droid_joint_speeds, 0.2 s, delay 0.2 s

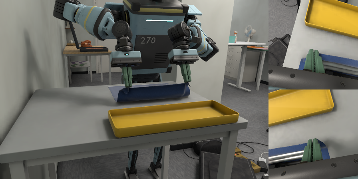R joints 126 56 -119 107 -114 56 -115, 570 -321 82, 48 -3 -88, -6 -100 0, 2. L joints 82 -6 -60 76 24 -95 58, 585 -77 86, 50 -3 -86, -5 -100 1, 2. Torso joints 447. Base. Camera 1275 -542 275, -91 31 -28, 33 95 1

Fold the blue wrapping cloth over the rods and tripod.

[0.07, 0.25, -0.01, 0.51, -0.32, 0.21, 0.30, 0.97, -0.05, 0.11, -0.19, 0.52, -0.07, -0.26, 0.27, 1.00, 0.000, 0.000, 0.000, 0.00]
